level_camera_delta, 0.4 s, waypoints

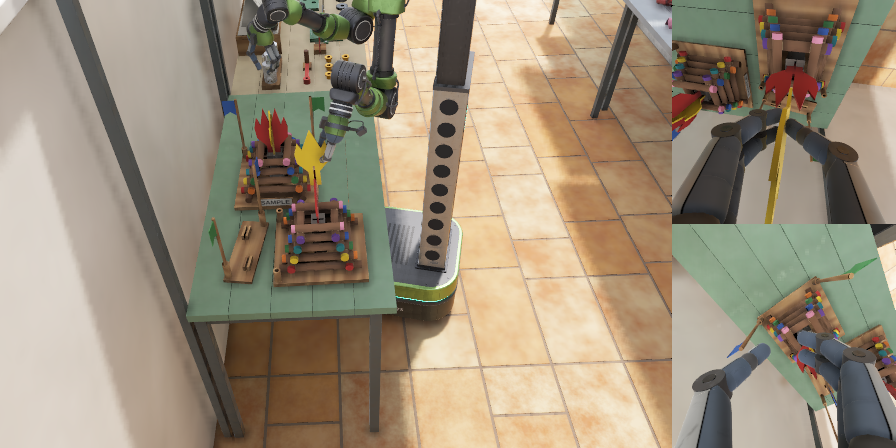R -275 991 1741, 0 100 0, 88 0 -47, 30, tips 0 -24 146, 12 23 146, -12 23 147. L -74 1002 1271, -34 94 10, 0 10 -99, 0, tips 0 8 144, 12 -8 146, -12 -8 147. Base. Camera 2203, -3 71 71, 100 4 0

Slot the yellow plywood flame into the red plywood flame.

R500500500500500500501t500501499i500500500m500500500 L501591500500503505500t500480488i500518491m500519490 B500500500
